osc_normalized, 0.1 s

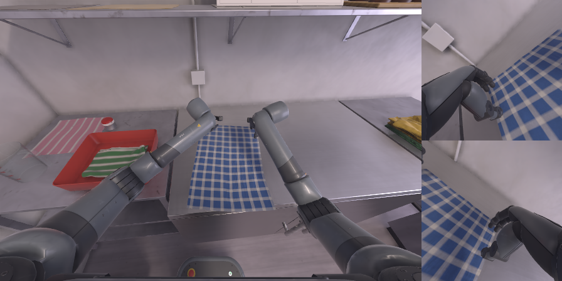R 678 -228 64, 2 0 -100, 100 -5 2, 51, tips 17 13 124, 27 80 125, 6 81 125, -16 80 121. L 701 27 63, 3 1 -100, -100 8 -3, 50, tips 17 -13 124, 27 -80 125, 6 -80 125, -16 -80 121. Base. Head 0 46. Camera 131 0 557, 70 0 -72, 0 -100 0

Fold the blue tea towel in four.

[0.050, -0.011, -0.018, 0.001, 0.011, -0.007, -0.05, 0.000, 0.000, 0.000, 0.000, 0.000, 0.000, 0.000, 0.000, 0.000, 0.000, 0.000, 0.000, 0.054, 0.000, -0.018, 0.000, 0.011, 0.000, -0.04, 0.000, 0.000, 0.000, 0.000, 0.000, 0.000, 0.000, 0.000, 0.000, 0.000, 0.000, 0.000, 0.000, 0.000, 0.000, 0.000, 0.000]
